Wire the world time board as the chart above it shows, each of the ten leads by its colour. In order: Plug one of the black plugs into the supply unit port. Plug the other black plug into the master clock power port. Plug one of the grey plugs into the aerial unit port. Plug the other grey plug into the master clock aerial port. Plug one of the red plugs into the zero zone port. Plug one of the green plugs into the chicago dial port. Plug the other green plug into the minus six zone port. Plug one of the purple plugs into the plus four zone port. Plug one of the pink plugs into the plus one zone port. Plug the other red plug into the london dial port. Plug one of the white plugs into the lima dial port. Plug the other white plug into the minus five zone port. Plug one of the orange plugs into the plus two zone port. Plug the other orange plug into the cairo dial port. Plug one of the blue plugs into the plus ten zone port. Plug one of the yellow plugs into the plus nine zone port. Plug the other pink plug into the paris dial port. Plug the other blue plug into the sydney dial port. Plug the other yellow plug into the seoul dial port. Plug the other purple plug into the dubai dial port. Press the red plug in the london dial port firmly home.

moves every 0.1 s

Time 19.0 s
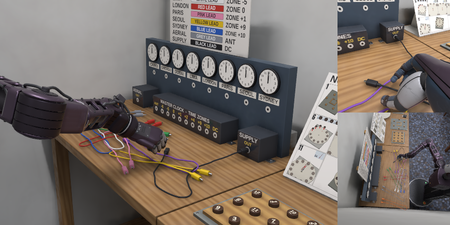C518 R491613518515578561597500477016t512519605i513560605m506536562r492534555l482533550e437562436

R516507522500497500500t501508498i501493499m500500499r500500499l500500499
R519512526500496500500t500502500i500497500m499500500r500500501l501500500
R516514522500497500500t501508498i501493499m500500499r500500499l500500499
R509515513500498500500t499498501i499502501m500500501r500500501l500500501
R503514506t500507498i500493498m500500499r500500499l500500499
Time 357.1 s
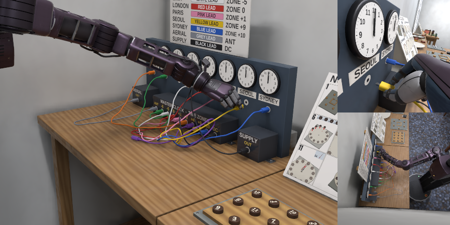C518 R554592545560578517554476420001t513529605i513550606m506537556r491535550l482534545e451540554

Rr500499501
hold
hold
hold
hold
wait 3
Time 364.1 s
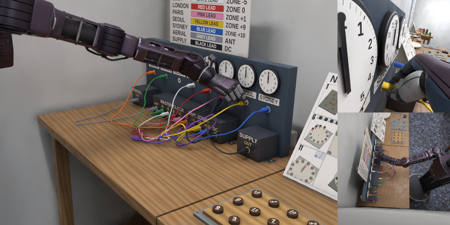C518 R558590551561578513548476416000t510533604i513553607m506537553r492536547l481535543e457542549

R498498499t500498500i500502500
R497495499t500496500i500504500
R494487496500501500500t501489500i500508499m500500502r500500501l500500501
R489479493502503500500t502488500i500509498m500499504r500500503l501498503
R479474485507508503500t502491500i500504499r500499503l500499503
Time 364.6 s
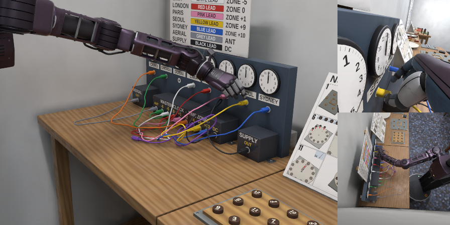C518 R555584549561578513546479414015t511522605i512562605m506537556r492536549l482534545e453538553

R471474476511514506500t502496500i500500499m499500505r500498505l501499505e486456520
R467476468514518507500i500498500m499500505r500499503l500499504e491444514
R467479466514518507500t501499500i500498500m500500505r500500503
R478488478509511505500m500500502r500500502
R490495490m500500501l501500501e503481498
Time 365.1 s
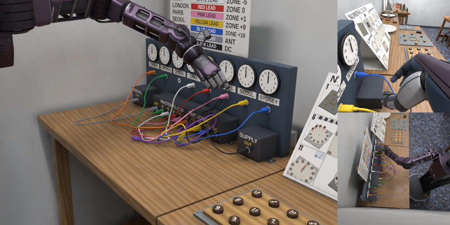C518 R542575536557581515525500403016t512519604i513560605m505536562r492535553l482533549e448516560

Rr500500501
R500499500500501500500r500500501
hold
R498499500r500499501
R492495491504504501500e501487498
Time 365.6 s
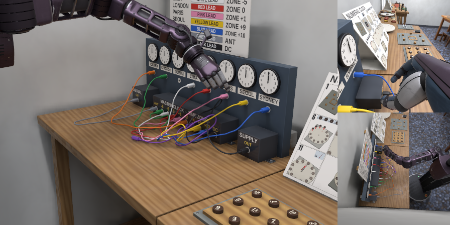C518 R542575535556581514523501403016t512519604i513560605m505536562r492534555l482533550e449514559

R480487476510511502500e504460492
R473482466514516503500e506444485
R471482465514516503500e506445481
R475485471512514502500e506455479
R480488478510511501500
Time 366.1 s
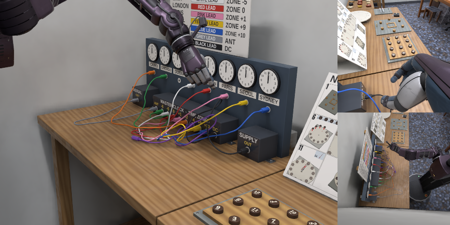C518 R530567520558580518499523403016t512519604i513560605m505536562r492534555l482533550e451491552

R486492485507508501500
hold
R497499498
hold
hold
hold
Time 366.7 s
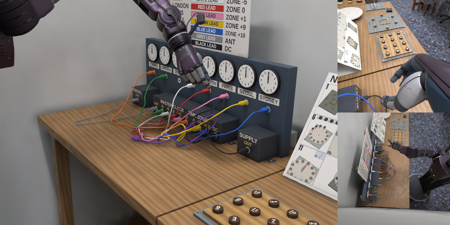C518 R528566517558579519494527404016t512519604i513560605m505536562r492534555l482533550e452485549

B497502507
B492504519
B486507532
B480510543
B475512553
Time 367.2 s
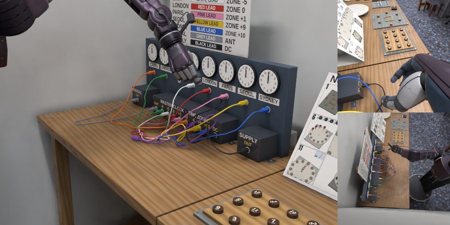C518 R520566529556579524502527404016t512519604i513560605m505536562r492534555l482533550e441485554

B471513563
B468515570
B467515573
B466515575
B466515575
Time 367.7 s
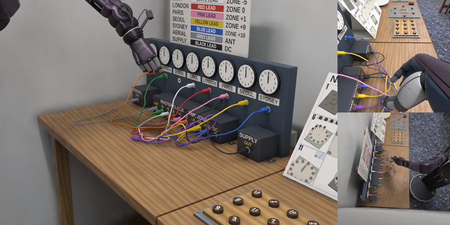C518 R492566558548579538528527408016t512519604i513560605m505536562r492534555l482533550e410485561

B468515570
B471514564
B474512558
B479510548
B484508536
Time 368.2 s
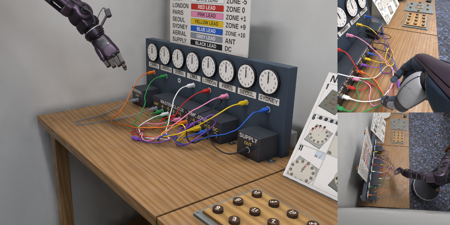C518 R461566577538579548548527417016t512519604i513560605m505536562r492534555l482533550e381485561

B490505523
B495502510
hold
hold
hold
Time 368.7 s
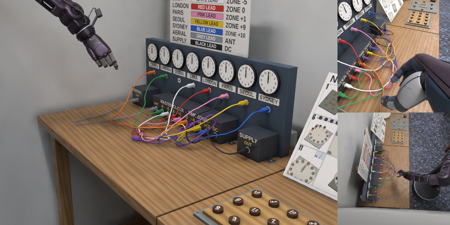C518 R456566580536579549552527419016t512519604i513560605m505536562r492534555l482533550e376485561

hold
hold
hold
hold
hold
R499500498500501500500
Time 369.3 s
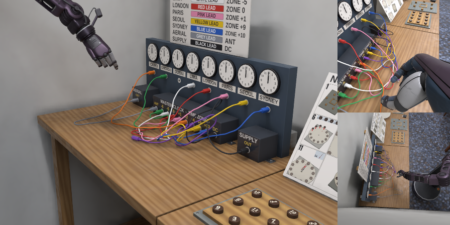C518 R456566580536579549551527419016t512519604i513560605m505536562r492534555l482533550e375485561

R501502495500503500500
R503505490500505500500
R505509484499508500500
R507512479499512500500e503517507
R509515474500515500500e502524509
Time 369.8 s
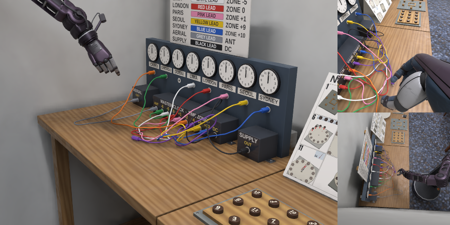C518 R459570572542580543539527412016t512519604i513560605m505536562r492534555l482533550e377489562

R511516470500517500500e504527509
R511517467500519499500e507529508
R512518464501521498500e507534508
R513518462502522497500e505541508
R514518461504523495500e508544506
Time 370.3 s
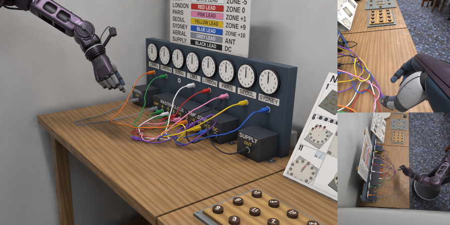C518 R465579556555578529510528405016t512519604i513560605m505536562r492534555l482533550e379506567

R515517462506523493500e507548504
R517515465507521492500
R519513469509519491500e507552497
R520511473512517489500e504561493
R522509480514512488500e504562488
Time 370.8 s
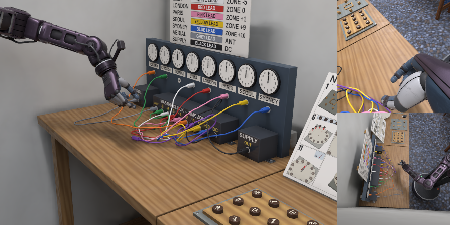C518 R477587538576564516480545413016t512519604i513560605m505536562r492534555l482533550e383531566

R524506487515507487500e508559482
R525505495516502488500e507558477
R523503504516496489500e507556472
R520503514516490490500e506555467
R515505526515482492500e506549465
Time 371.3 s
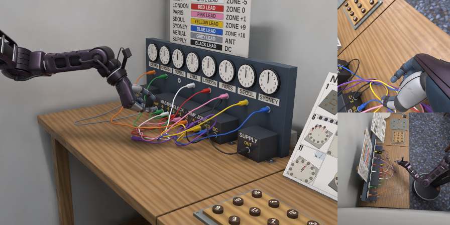C518 R489589541584542534494570429016t512519604i513560605m505536562r492534555l482533550e386560554

R509508539514473496500e507541466
R502510549511466498500e508533467
R495511552509462498500e509528468
R487512551508460498500e509526468
R483511540505459496500e512524465
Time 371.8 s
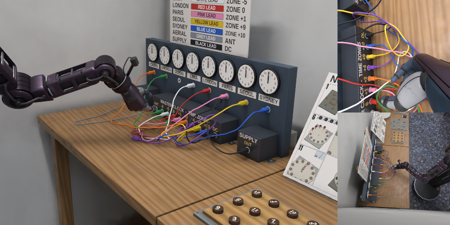C518 R488594565553531579530580448016t512519604i513560605m505536562r492534555l482533550e390577537

R491507519498457489500e521523456
R502503498491456480500
R508500484487457474500
R507497479487458472500
R503496479488460473500
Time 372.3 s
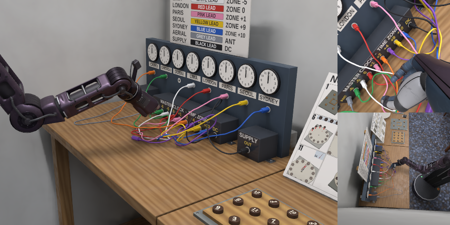C518 R485596565492541591585550485016t512519604i513560605m505536562r492534555l482533550e404586512

R499495480489462475500e531497448
R497494481490465477500e529493452
R496494482492468479500e526489457
R496494484494471481500e523486463
R495494485495473483500e521485468
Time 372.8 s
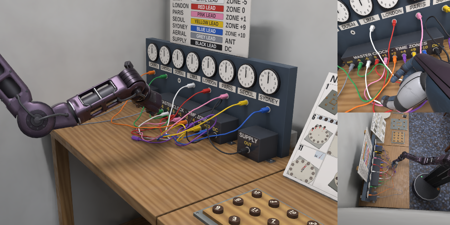C518 R482595555464562569593517533016t512519604i513560605m505536562r492534555l482533550e417583489

R494494487496476485500e519485472
R494495489497479487500e516485477
R495496491497482490500e514486482
R496496492498485492500e512488487
R496497494499489494500e509490490
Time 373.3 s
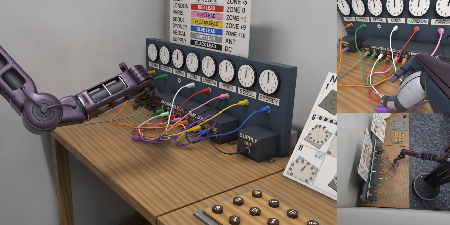C518 R480594549457573552579502562016t512519604i513560605m505536562r492534555l482533550e425576477

R496497496499492495500e506492493
R497498498499495497500e504495496
hold
hold
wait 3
R499500502
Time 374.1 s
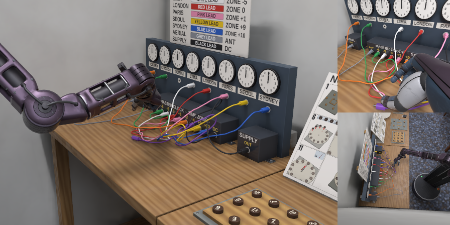C518 R479593548456575549575500566016t512519604i513560605m505536562r492534555l482533550e426574475

hold
hold
hold
R499512500
R498525501
R498535501
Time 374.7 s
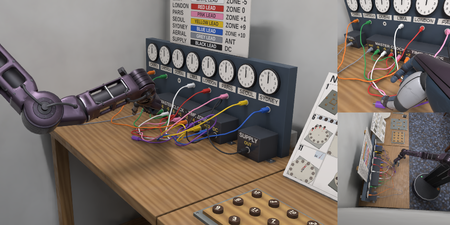C518 R479598549456575549575500566016t512519604i513560605m505536562r492534555l482533550e425575476

R499537501
R499534500
R499526500
R499515500
R499505500
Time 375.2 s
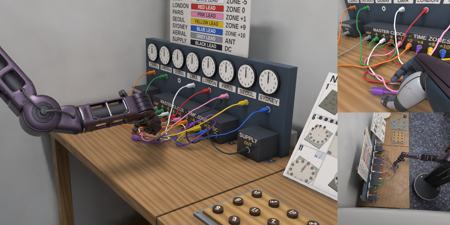C518 R479613549456575549575500566016t512519604i513560605m505536562r492534555l482533550e423578480

hold
hold
R495505509500499500500t500503499i500497499
R492510518t501511498i501489498m500500499r500500499l500500499
R492514519500499499500t500504499i500496499m500501500r499500500l500500501
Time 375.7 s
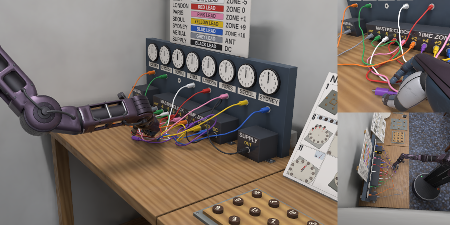C518 R477616553456575549574500567008t513525603i513554604m505536561r492534555l482533549e422579482

R494515514t501511497i501489497m500500499r500500498l500500499
R496515508t500496501i500504501m500500501r500500501l500500501
R498513503
R498508500i499507502
hold
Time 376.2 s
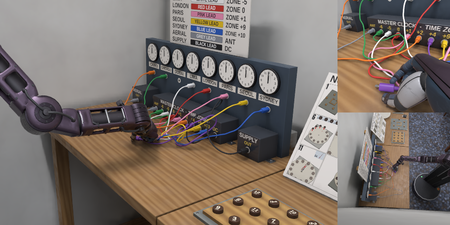C518 R476622556456576549574500567011t513522604i513556605m505536562r492534556l482533550e421580486

hold
hold
R499500501t500505500i500497500
hold
R498501502i500496500
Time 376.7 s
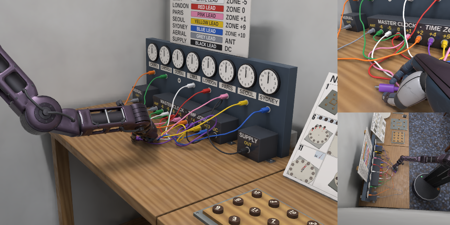C518 R476622556456576549574500567007t513526604i513554605m505536562r492534556l482533550e421580486

Rt499504500i500496500
Ri500496500
Rt499502499i500497499
Rt500508498i501492498m500500499r500500498l500500499
Rt500513496i502487496m500500497l500500498
